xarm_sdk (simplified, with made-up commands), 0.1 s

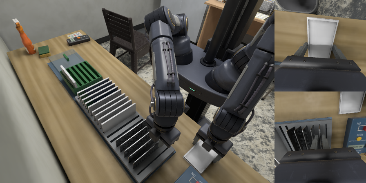R 532 163 886, 0 0 -100, 1 100 0, 13. L 382 289 812, 0 0 -100, 0 100 0, 85. Base. Camera 777 316 1449, -45 -52 -73, -77 64 2
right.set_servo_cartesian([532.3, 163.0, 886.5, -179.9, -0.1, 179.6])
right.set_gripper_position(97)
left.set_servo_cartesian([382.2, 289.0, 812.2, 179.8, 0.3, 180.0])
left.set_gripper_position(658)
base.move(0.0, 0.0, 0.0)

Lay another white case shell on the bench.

right.set_servo_cartesian([532.1, 163.1, 882.6, -180.3, 0.0, 179.6])
right.set_gripper_position(0)
left.set_servo_cartesian([381.9, 289.0, 811.3, 179.8, 0.2, 180.0])
left.set_gripper_position(774)
base.move(0.0, -0.1, 0.0)
